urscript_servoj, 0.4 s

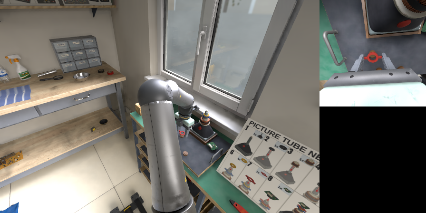R joints 18 42 -39 96 32 53 20, 420 -392 53, 0 0 -100, -100 0 0, 53. Torso joints 431. Camera 2 97 680, 65 -50 -57, -61 -80 0
servoj([0.3178, 0.7290, -0.6843, 1.6837, 0.5540, 0.9264, 0.3521])
rq_move(133)
set_torso([0.431])

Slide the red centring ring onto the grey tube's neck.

servoj([0.3337, 0.6376, -0.7418, 1.5741, 0.4650, 1.1101, 0.3823])
rq_move(163)
